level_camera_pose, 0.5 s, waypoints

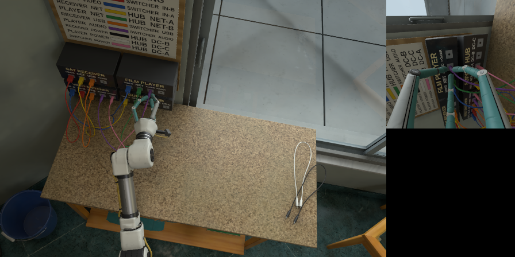R -79 1118 676, 2 29 96, -60 77 -22, 14, tips 0 -16 200, 12 6 200, -9 6 199. Base. Camera 1419, 8 89 44, 100 -8 0
R480779419502529596440577478014t500500500i500500500m500500500 B500500500

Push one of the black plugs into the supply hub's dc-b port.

R481770398502529596440577478016t500501500i501501500m497501500
